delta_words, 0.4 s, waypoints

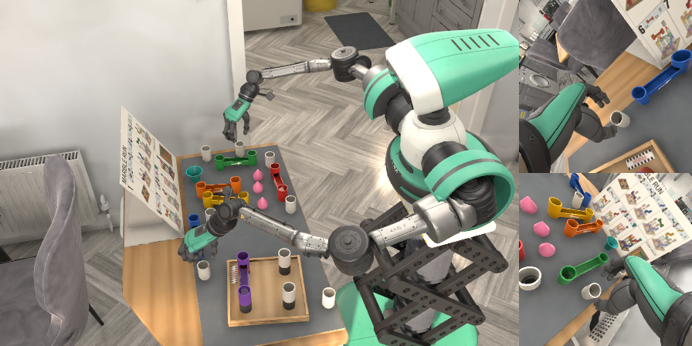R -119 1119 1548, 0 100 0, -75 0 -66, 46, tips 15 16 124, 24 77 125, 6 77 125, -10 40 66, -21 39 59. L -209 1118 966, 0 100 0, 100 0 1, 46, tips 15 -16 124, 23 -78 126, 6 -77 125, -10 -40 66, -21 -39 59. Base. Camera 1942, -2 64 76, 100 4 0

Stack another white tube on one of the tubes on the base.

R right 0 close 1t500500500i500500500m500500500r500500500l500500500 L down 38 away 2 tipaway 0 close 3t500497500i500503500m500503500r500500500l500500500 B500499500
